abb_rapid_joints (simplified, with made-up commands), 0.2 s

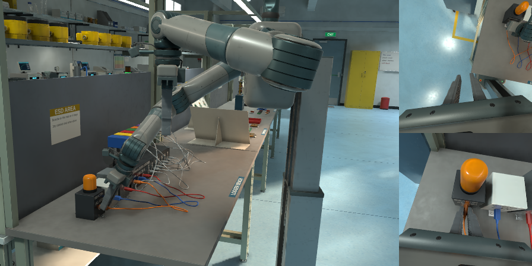R joints 59 -16 -107 53 40 -68 98, 624 184 850, 45 -7 -89, -16 -99 0, 13. L joints 129 99 -117 134 -85 103 -131, 332 497 1219, 0 0 -100, 20 -98 0, 27. Torso joints 922. Base. Camera 151 1399 1405, 10 -97 -21, -99 -11 4
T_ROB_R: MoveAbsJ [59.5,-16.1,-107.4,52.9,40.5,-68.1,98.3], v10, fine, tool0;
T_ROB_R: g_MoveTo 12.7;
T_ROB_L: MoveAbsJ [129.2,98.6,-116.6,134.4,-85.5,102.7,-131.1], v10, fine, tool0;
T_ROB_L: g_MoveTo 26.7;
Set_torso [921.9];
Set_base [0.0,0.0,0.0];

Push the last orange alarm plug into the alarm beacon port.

T_ROB_R: MoveAbsJ [59.4,-16.2,-107.7,52.9,39.5,-68.3,98.8], v40, fine, tool0;
T_ROB_R: g_MoveTo 24.2;
T_ROB_L: MoveAbsJ [129.3,98.8,-116.5,134.5,-85.4,102.8,-131.1], v20, fine, tool0;
Set_base [0.5,0.0,0.0];
